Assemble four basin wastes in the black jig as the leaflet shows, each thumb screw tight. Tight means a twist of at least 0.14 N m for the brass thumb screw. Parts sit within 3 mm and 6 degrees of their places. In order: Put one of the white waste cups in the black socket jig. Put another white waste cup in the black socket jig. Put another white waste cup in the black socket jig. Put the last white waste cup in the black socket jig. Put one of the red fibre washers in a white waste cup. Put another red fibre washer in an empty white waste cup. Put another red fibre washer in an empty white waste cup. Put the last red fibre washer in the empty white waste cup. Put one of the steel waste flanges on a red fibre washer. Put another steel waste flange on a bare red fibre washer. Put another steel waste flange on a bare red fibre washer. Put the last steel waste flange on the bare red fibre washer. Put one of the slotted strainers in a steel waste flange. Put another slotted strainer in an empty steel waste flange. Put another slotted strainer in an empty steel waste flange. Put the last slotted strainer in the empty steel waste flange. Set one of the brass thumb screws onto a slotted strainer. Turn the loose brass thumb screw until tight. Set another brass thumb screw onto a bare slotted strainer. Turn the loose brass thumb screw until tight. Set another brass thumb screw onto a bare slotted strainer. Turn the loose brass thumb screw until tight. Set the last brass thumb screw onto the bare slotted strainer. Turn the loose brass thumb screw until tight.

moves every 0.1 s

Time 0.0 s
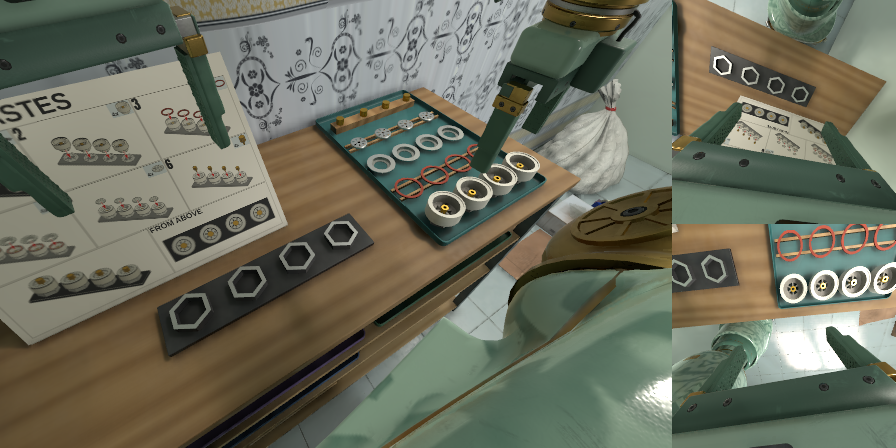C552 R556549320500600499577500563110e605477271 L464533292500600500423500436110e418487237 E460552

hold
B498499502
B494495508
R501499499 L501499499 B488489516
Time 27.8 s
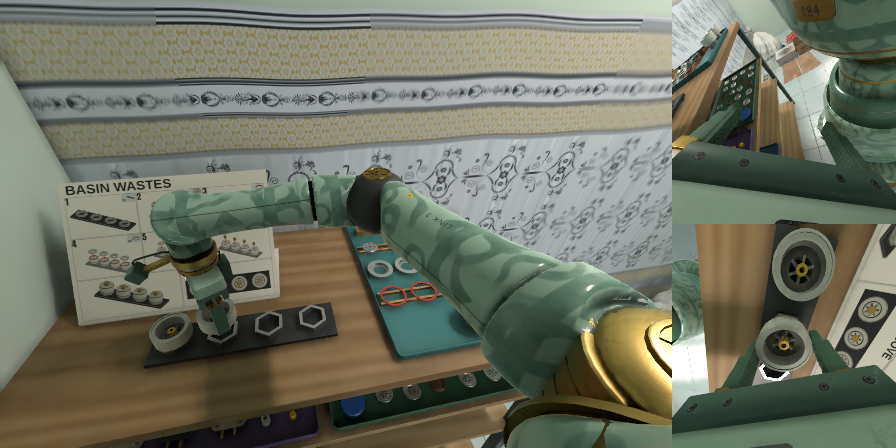C533 R447608336503600502440500580067e517544336 L468629251584545530493563423110e442616166 E457533

R501505501500500501500
hold
hold
hold
R500500500
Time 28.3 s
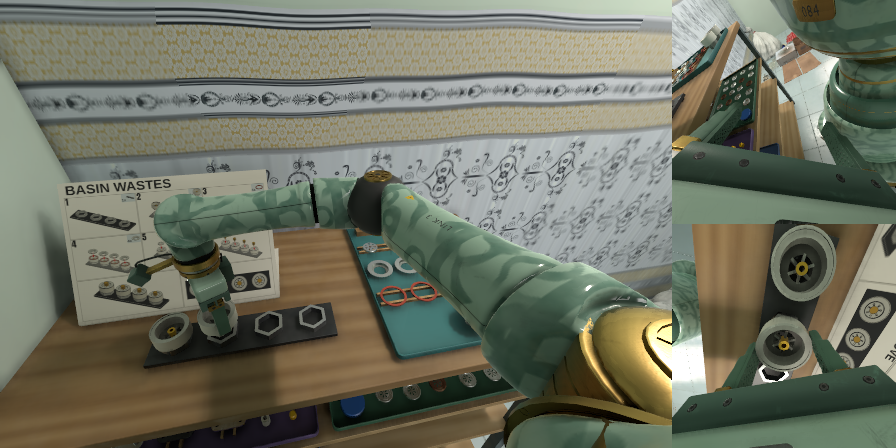C533 R447608336502600501440500580067e518545336 L468629251584545530493563423110e442616166 E457533

R500502500
R501504500
R501505500
R500505499
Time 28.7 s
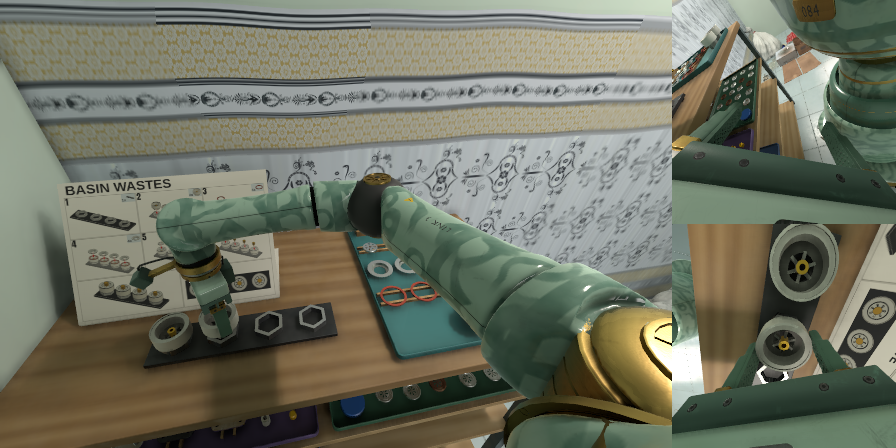C533 R447610336502600502440500580067e518546336 L468629251584545530493563423110e442616166 E457533

R500505499
R500505499
R501505500
R501505500
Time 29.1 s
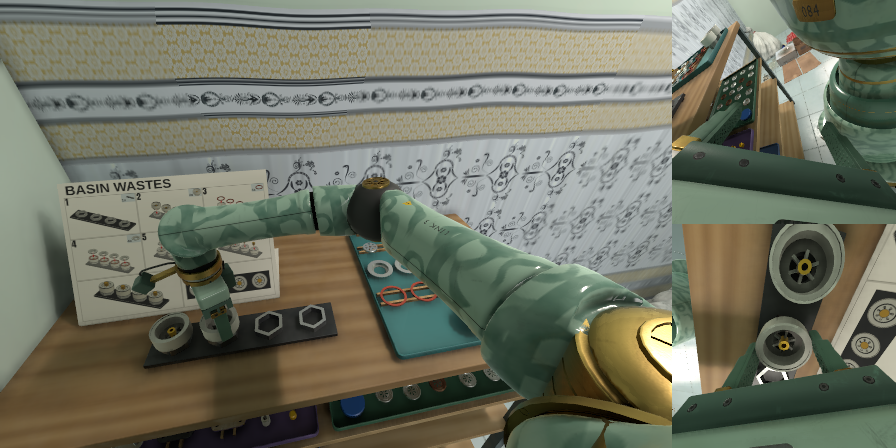C533 R447613336502600501440500580067e518548336 L468629251584545530493563423110e442616166 E457533

R500503500
R500502500
hold
hold
hold
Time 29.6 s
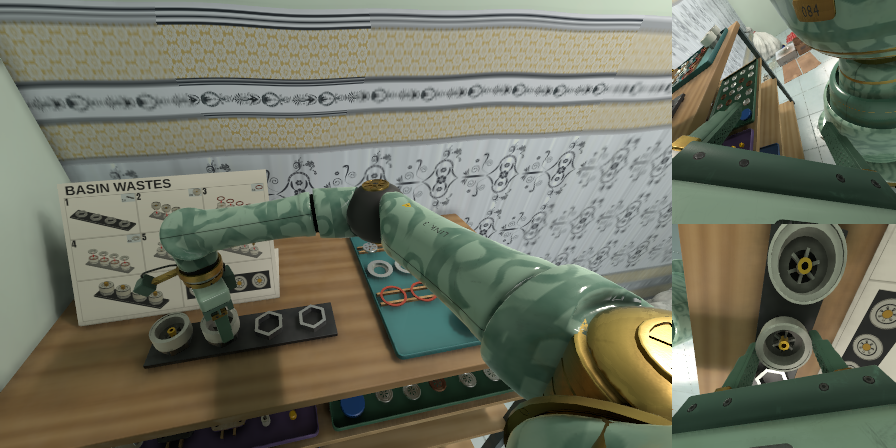C533 R447614336502600502440500580067e518549336 L468629251584545530493563423110e442616166 E457533

hold
R500499499
hold
R501499499
R501499499
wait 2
R500499500500500500512
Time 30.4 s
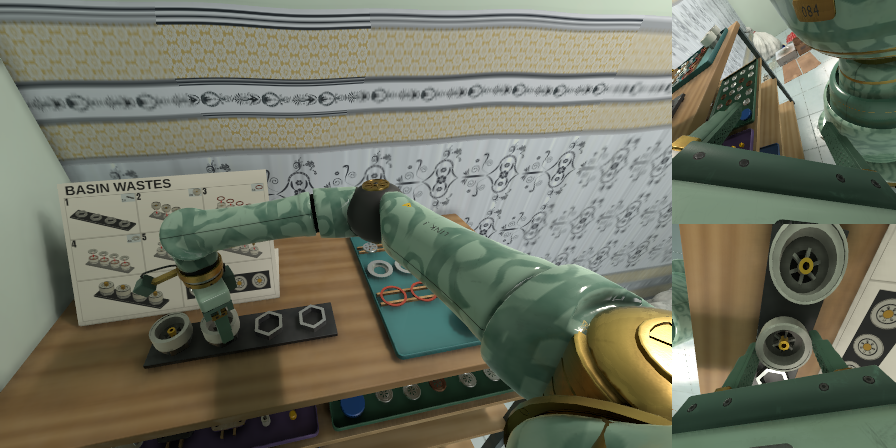C533 R447614336502600502440500580067e518549336 L468629251584545530493563423110e442616166 E457533

hold
hold
hold
R500497499
R501485499
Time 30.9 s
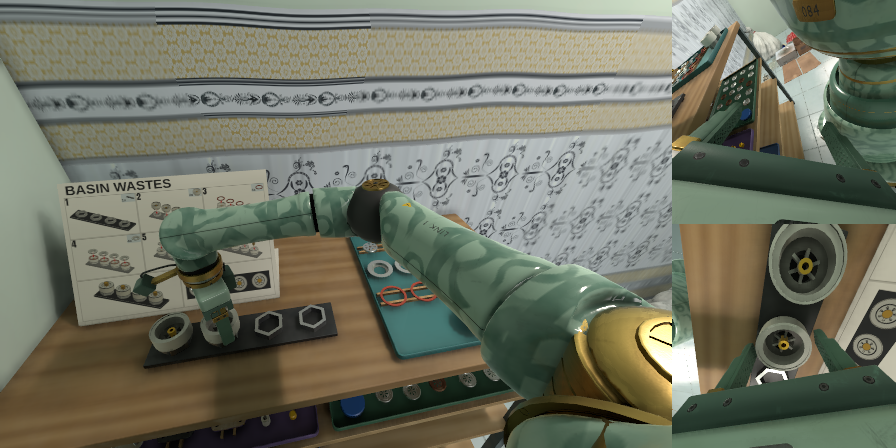C533 R447613336502600501440500580079e518548336 L468629251584545530493563423110e442616166 E457533

R505474500
R521472501500502500500
R538478503500504500500
R549488504500505500500
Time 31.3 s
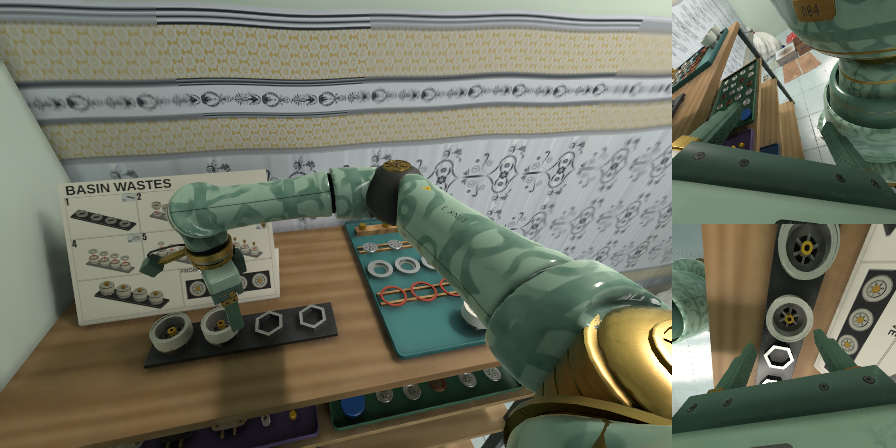C533 R453604336502600502441500581079e527542340 L468629251584545530493563423110e442616166 E457533

R553497504500505499500
R554500503500506499500
R555500503499506499500
R556500503499505499500
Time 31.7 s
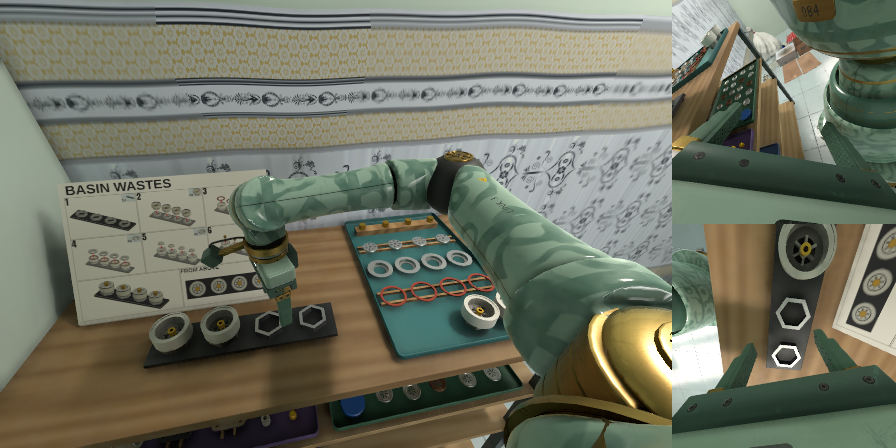C533 R478602338501600502449499586079e550540342 L468629251584545530493563423110e442616166 E457533

R555500504499505499500
R555500504499505499500
R555500503500506499500
R555501503500506499500
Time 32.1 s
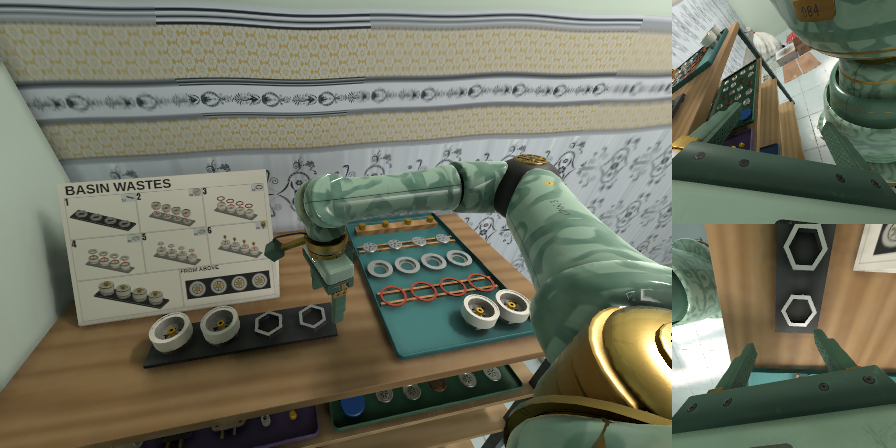C533 R502602339501600501456500590079e574541338 L468629251584545530493563423110e442616166 E457533

R555501503499505499500
R556501504499505499500
R556501504500505499500
R555501503500506499500
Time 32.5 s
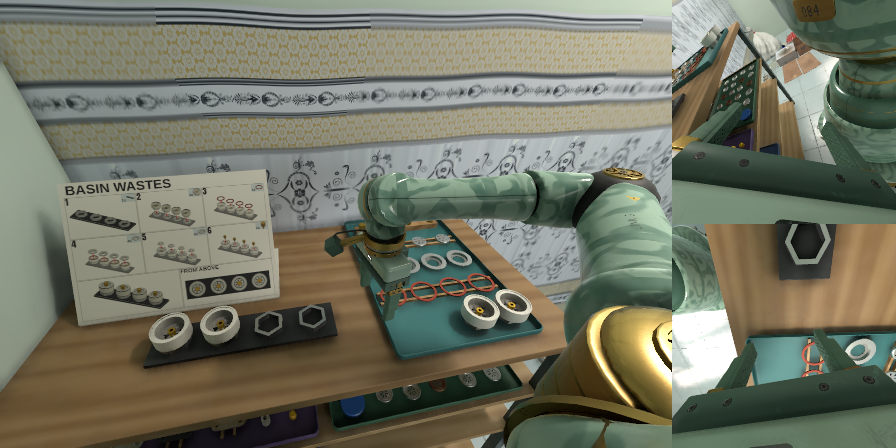C533 R526602340501600500463501593079e596541326 L468629251584545530493563423110e441616166 E457533

R555501503500506499500
R555502504500505499500e539504460
R555503504500505499500e535505457
R555502504499506500500e529505457
